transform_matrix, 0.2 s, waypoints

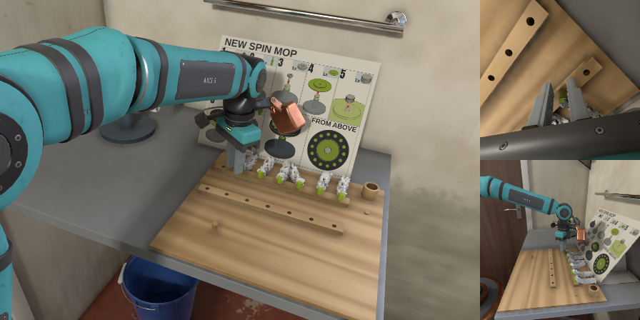R 740 -124 47, -1 0 -100, 63 78 0, 19. Camera 53 -305 545, 80 20 -56, 28 -96 7
matrix: -0.775 0.631 -0.005 0.740 0.631 0.775 0.001 -0.124 0.005 -0.002 -1.000 0.047; gripper: 0.019

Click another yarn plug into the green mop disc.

matrix: -0.772 0.636 -0.005 0.753 0.636 0.772 0.002 -0.134 0.005 -0.002 -1.000 0.038; gripper: 0.017
